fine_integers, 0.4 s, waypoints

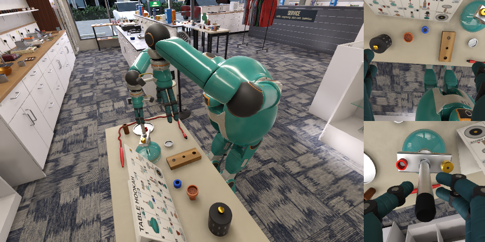R 525 -106 288, 1 0 -100, 28 96 0, 30, tips 0 -23 145, 12 23 146, -12 23 147. L 463 170 494, 0 0 -100, 0 -100 0, 126, tips 0 75 145, 12 -74 147, -12 -74 147. Base. Camera 614 698 818, -30 -76 -58, -92 40 -4
52545,-10618,28806,4421,30955,25,2956,0,-2341,14498,1151,2334,14604,-1152,2316,14655,46276,17049,49369,31392,15,-58,12610,0,7515,14544,1151,-7404,14655,-1152,-7404,14655,0,0,0

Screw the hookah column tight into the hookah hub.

52732,-10547,28685,-9709,29772,-55,1689,0,-1678,14596,1152,1690,14704,-1152,1497,14657,46302,17046,49306,31395,18,-76,12610,0,7515,14544,1151,-7404,14656,-1152,-7404,14655,9,9,3
